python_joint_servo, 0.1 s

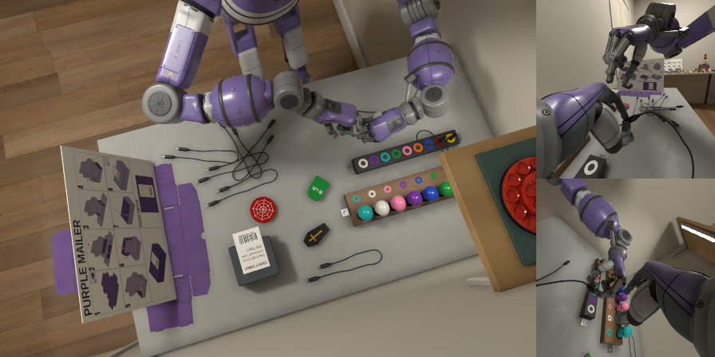R joints 72 52 -60 130 45 -51 9, 462 -48 212, 40 11 -91, 43 86 29, 23, tips 15 21 125, 15 76 126, 6 44 75, -10 40 66. L joints 59 28 -41 81 107 -72 -40, 447 6 133, -41 -50 -76, -35 86 -38, 0, tips 19 -35 107, 21 -55 108, 6 -45 63, -10 -43 56. Torso joints 468. Base. Camera 680 -398 1181, -20 12 -97, 47 88 1
right.servo_j([1.252, 0.900, -1.039, 2.260, 0.790, -0.890, 0.149])
right.gripper.move(0.023)
right.move_thumb(0.015, 0.021, 0.125)
right.move_index(0.015, 0.076, 0.126)
right.move_middle(0.006, 0.044, 0.075)
right.move_ring(-0.010, 0.040, 0.066)
left.servo_j([1.032, 0.490, -0.710, 1.422, 1.866, -1.250, -0.700])
left.gripper.move(0.000)
left.move_thumb(0.019, -0.035, 0.107)
left.move_index(0.021, -0.055, 0.108)
left.move_middle(0.006, -0.045, 0.063)
left.move_ring(-0.010, -0.043, 0.056)
torso.move(0.468)
base.move(0.000, 0.000, 0.000)

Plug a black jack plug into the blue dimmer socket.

right.servo_j([1.169, 0.787, -1.085, 2.342, 0.483, -0.926, 0.246])
right.gripper.move(0.017)
right.move_thumb(0.015, 0.022, 0.124)
right.move_index(0.015, 0.072, 0.125)
right.move_middle(0.006, 0.044, 0.074)
left.servo_j([0.920, 0.498, -0.603, 1.343, 2.020, -1.219, -0.686])
left.move_thumb(0.020, -0.045, 0.102)
left.move_index(0.021, -0.046, 0.102)
left.move_ring(-0.010, -0.043, 0.055)
